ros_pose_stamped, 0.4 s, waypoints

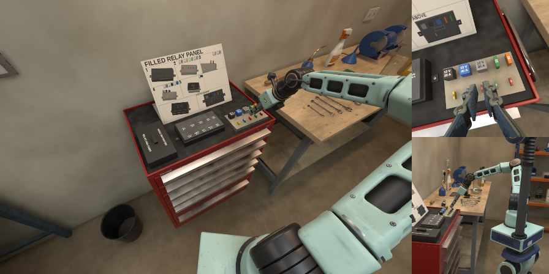R 636 -29 81, 42 29 -86, 56 -83 0, 14. Camera -3 142 609, 65 6 -76, 9 -100 0
pose: {position: {x: 0.6359, y: -0.0286, z: 0.0815}, orientation: {x: -0.922, y: -0.283, z: -0.251, w: 0.079}}
gripper: {position: 0.0142}

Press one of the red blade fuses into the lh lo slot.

pose: {position: {x: 0.6363, y: -0.0278, z: 0.0622}, orientation: {x: -0.924, y: -0.279, z: -0.251, w: 0.078}}
